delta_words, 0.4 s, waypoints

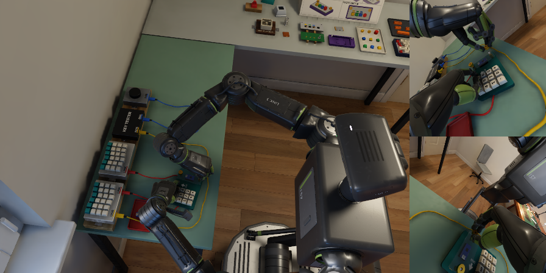R 34 1080 550, 7 100 -1, 99 -7 -11, 8, tips 15 33 125, 24 56 125, 6 57 125, -10 42 58, -21 41 53. L -75 1128 465, 2 99 10, -18 10 -98, 0, tips 33 -78 94, 29 -110 121, 6 -40 64, -10 -38 59, -22 -38 55. Base. Camera 1140, 4 84 55, 100 -4 0

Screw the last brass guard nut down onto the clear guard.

R left 8 up 1 near 12 tipaway 0 close 8t500504499i499499500m500497499r500499504l500499504 L right 3 down 15 tipnear 4 ccw 1 tipleft 1t500499500i498505502r500500500l500500500 B500500501
